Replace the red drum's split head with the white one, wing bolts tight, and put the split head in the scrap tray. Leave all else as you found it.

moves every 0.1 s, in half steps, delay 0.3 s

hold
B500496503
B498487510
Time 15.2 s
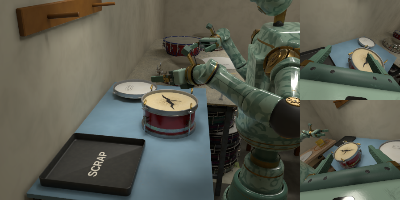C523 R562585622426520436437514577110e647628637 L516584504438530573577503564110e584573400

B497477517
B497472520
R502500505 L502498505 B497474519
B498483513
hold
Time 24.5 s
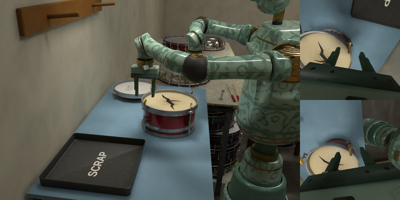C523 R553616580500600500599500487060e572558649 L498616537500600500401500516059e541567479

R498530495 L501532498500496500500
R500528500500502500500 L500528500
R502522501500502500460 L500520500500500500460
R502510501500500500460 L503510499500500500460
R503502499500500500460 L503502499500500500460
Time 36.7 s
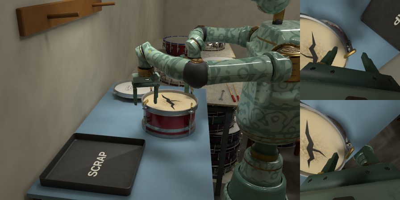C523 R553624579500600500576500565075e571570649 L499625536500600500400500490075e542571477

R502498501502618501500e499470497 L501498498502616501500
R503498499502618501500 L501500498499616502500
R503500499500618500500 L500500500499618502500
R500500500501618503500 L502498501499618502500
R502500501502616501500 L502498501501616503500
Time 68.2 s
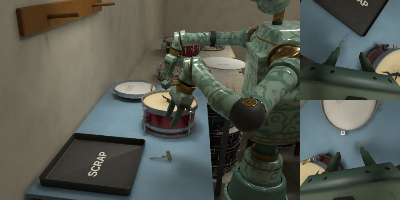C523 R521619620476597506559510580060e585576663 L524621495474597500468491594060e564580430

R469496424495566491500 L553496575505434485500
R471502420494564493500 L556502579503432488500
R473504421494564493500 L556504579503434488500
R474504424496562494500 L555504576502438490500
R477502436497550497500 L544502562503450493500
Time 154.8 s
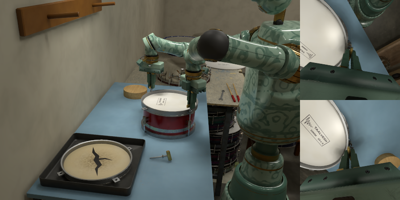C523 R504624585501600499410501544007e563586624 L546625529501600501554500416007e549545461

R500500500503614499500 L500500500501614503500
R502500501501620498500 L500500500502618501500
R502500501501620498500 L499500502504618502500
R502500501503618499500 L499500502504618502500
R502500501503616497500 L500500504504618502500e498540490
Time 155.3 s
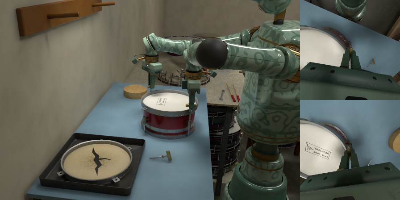C523 R504624585500600499459501591007e563584625 L546625529501600500488500401007e548550459

R502500501502618496500 L500500504504618502500
R502500501501618498500 L500498504505618503500
R502500501501618498500 L500498504505618503500
R502500501503618499500 L501498503504618502500
R502502501503616499500 L501498503504618500500
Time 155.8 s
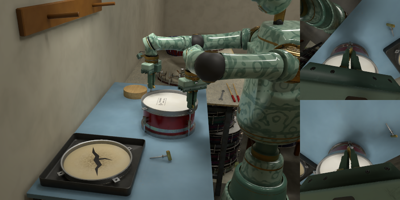C523 R504624585500600499572501569007e562577628 L546625528501600499402501478007e547561457

R502502501503616497500 L501498503504618500500e503542493
R502502501503618497500 L503498503504618500500
R504502502503618497500 L504498502502618501500
R504502502503618497500 L504498502502618501500
R504502502503618497500 L504498502502618501500e505542498
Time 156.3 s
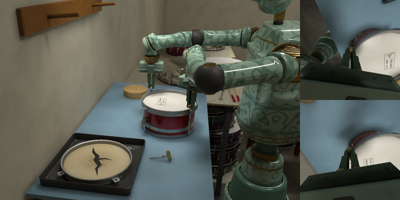C523 R504624585500600499594500466007e562571629 L546625529500600500437500578007e548571456

R504502502503616497500 L503498499502618501500
R504502502503616497500 L503498499502618501500
R504502502503618497500 L503498499502618501500
R504502502503618497500 L503498499502618501500
R501502503503618497500 L503498499504618502500e511546505
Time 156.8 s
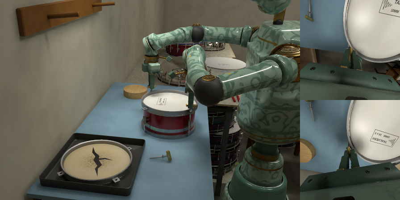C523 R504624585499600499512499401007e562564629 L546625529501600500542500591007e549580457

R501504503503618497500 L503498499504618502500
R501504503503618497500 L503498499502618501500
R501504503505618498500 L503498499502618501500
R501504503505608498540 L503498499503610499540e511538510
R501504503504568500540 L502498501503568499540
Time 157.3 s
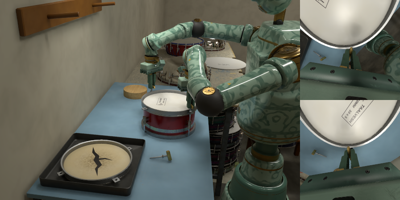C523 R504624585500600498416499446007e562558627 L546625529500600500600500503007e551590459

R502500501502524501540 L500498500502524501540
R502498501500502500513 L500500500500504500517
L503500499
L502500501500498500500
hold
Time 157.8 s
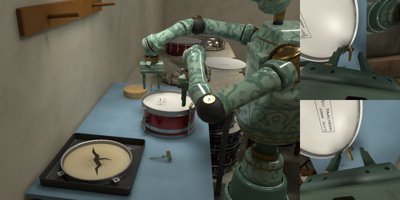C523 R504624585500600499400500496060e562554626 L546625529500600501587500451060e552595461

hold
R502498501500450500515 L503498499500450500515
R500496500497402501500 L503498499498402499500
R500498500497384501500e499520506 L500498500499384497500e492464490
R501498498497382501500 L499498502501382498500
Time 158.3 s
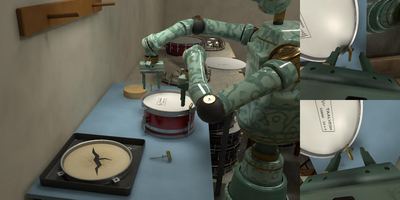C523 R504624585500600499400500490073e562555626 L546625529501600501590500456073e552595461

R501498498497382501500 L500498500500382500500
R500498500497384501500 L503498499498384499500
R500498500497384501500 L502498501499384497500e494468495
R500498500497382501500 L500498500499384497500
R502500501498382499500 L501500498498382499500
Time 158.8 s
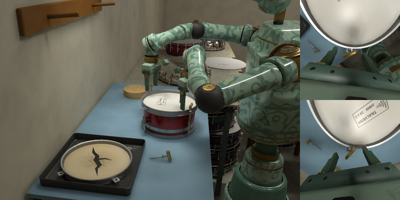C523 R504624585500600499463499407075e562561628 L546625529500600501580499560075e550585458

R502500501500384500500 L503498499498382499500
R501498498497384501500 L502498501498384499500
R501498498497382501500 L502498501499384497500e497470497
R500500500497382501500 L502498501501384498500
R501500498497382501500e501516498 L500500500498384499500
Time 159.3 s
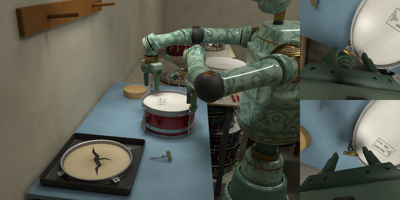C523 R504624585501600499566499425075e562568629 L546625529501600501482500598075e548575456

R500498500499384502500 L500500500498382499500
R500498500499384502500 L502498501499382497500
R500500500497382501500 L502498501499384497500
R500500500497382501500 L502498501498384499500e499472502
R500498500497384501500 L503498499498384499500
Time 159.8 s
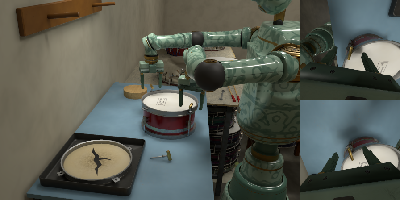C523 R504624585500600499596500527075e562573628 L546625529500600501404500527075e548566456

R501498498499384502500 L501500498499382497500
R501498498499382502500 L500498500499382497500
R500500500497382501500 L500498500498384499500
R502500501497384501500 L502498501498384499500
R502500501499384502500 L502500501499382497500
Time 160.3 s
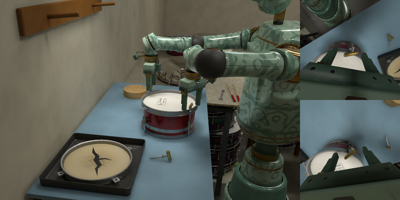C523 R504624585500600499519501598075e563579627 L546625529501600501433501426075e548557457

R500500500499382502500 L502498501501382498500e504472506
R501498498500390500460 L501498498500392500460
R501498498500432500460 L501500498498432499460
R500500500500478500460 L502500501498476499460
R502500501500498500460 L502498501500498500460
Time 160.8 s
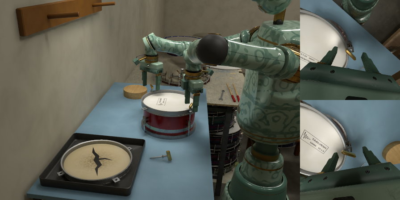C523 R504624585500600499415501553074e563586624 L546625529500600501545501411075e549546460

R502500501500500500466 L500498500500502500465
hold
R499498502500510500500 L500498500500508500500
R499498502500550500500 L500498500502550501500
R499500502502594501500 L500500500502594501500
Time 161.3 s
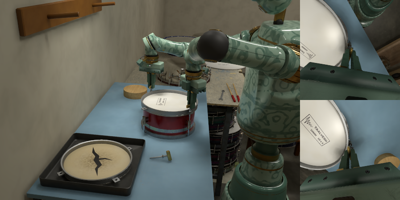C523 R504624585500600499410501543007e563586623 L546625529501600500554500416007e549545461

R499500502503616499500 L500500500502614501500
R500500500501620498500 L499498502502618501500
R502500501503618499500 L499498502504618502500
R502500501503618499500 L499498502504616502500
R502500501501618498500 L500498504504616502500e498540490
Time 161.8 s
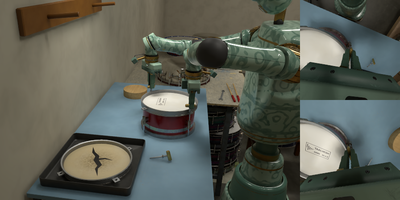C523 R504624585500600499459501591007e563584625 L546625528501600500487500401007e548550459

R503500499501618498500 L500498504504618502500
R503500499501618498500 L500498504505618503500
R503500499501618498500 L500498504505618503500
R504500500502618496500 L500498504504618502500
R504500500502618496500 L503498503504618500500
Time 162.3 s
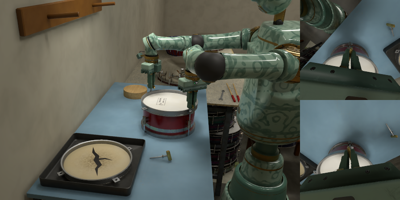C523 R504624585499600499572501569007e562577628 L546625528501600499402501478007e547561457

R504500500503616499500 L503498503504618500500
R504502500503618499500 L504498502504618500500e503542497
R504502500503618497500 L504498502503618499500
R504502502503618497500 L504498502502618501500
R504502502503618497500 L504498500502618501500
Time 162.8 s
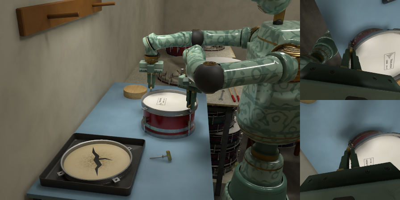C523 R504624585499600499597500477007e562572629 L546625529500600500429500570007e547568456

R504502502503618497500 L505498498502618501500e506540501
R504502502503618497500 L505498498502618501500
R501502503503618497500 L505498498502618501500
R501502503503618497500 L505498498502618501500
R501502503503618499500 L503498497502618501500e509540504
